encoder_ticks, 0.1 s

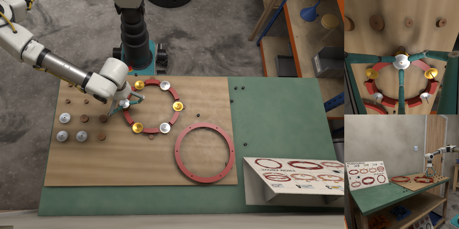R joints 111 23 -114 96 -79 70 98, 510 0 29, 0 0 -100, -87 49 0, 35, tips 0 -23 166, 22 11 167, -22 12 167. Torso joints 255. Base. Camera 898 151 1020, -33 5 -94, 0 100 6
3311,2307,746,3143,1151,2847,3166,35,0,-23,166,22,11,167,-22,12,167,255,0,0,2048

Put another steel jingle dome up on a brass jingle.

3304,2306,742,3141,1144,2841,3168,21,0,-22,165,18,10,165,-18,10,165,255,0,0,2048
